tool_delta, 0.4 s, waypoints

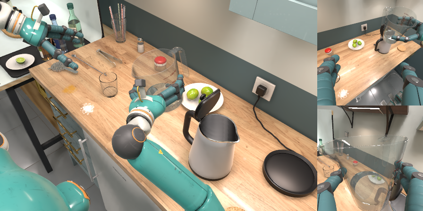R 2 477 579, 26 13 96, 94 -27 -22, 103, tips 0 -61 147, 12 60 147, -12 59 148. L -242 438 684, 81 58 11, 13 0 -99, 126, tips 0 75 146, 12 -74 146, -12 -74 147. Camera 847, 0 69 72, 100 0 0

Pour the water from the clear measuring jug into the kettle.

R508586459468497492485t500523501i500481501m500483501 L499500500t500500500i500500500m500501500
